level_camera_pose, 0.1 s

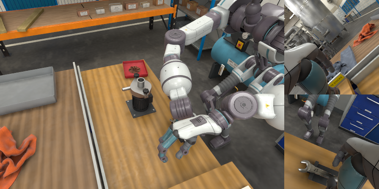R 221 790 583, -24 97 8, 93 21 29, 20, tips 24 29 133, 25 85 135, 9 54 92. L 106 542 300, -35 89 -30, 88 41 21, 43, tips 21 -26 153, 30 -90 155, 6 -90 154. Base. Camera 1528, 1 68 73, 100 -2 0
R555697396476597508593521529020t500500500i500500500m500500500 L526635325465589470588541521043t500500500i500500500m500500500 B500500500

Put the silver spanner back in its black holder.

R555688398477597507594521527028t500493503i499507500m500500501 Lt501499500
